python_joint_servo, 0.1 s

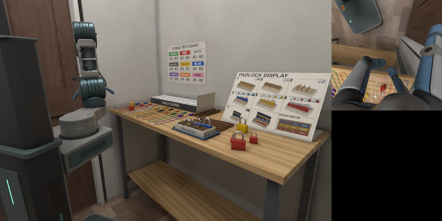R joints -19 -32 0 115 12 67 16, 434 260 955, 4 -9 -100, 92 40 0, 13, tips 0 -16 158, 124 0 138, 0 16 157, -124 0 138. Torso joints 530. Base. Camera -489 -639 1146, 89 38 -24, 39 -92 -4
arm.servo_j([-0.326, -0.561, -0.004, 2.012, 0.214, 1.169, 0.277])
arm.gripper.move(0.013)
arm.move_thumb(0.000, -0.016, 0.158)
arm.move_index(0.124, 0.000, 0.138)
arm.move_middle(0.000, 0.016, 0.157)
arm.move_ring(-0.124, 0.000, 0.138)
torso.move(0.530)
base.move(0.000, 0.000, 0.000)

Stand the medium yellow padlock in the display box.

arm.servo_j([-0.326, -0.562, -0.007, 2.015, 0.215, 1.169, 0.278])
arm.gripper.move(0.012)
arm.move_index(0.125, 0.000, 0.138)
base.move(0.026, -0.002, -0.123)
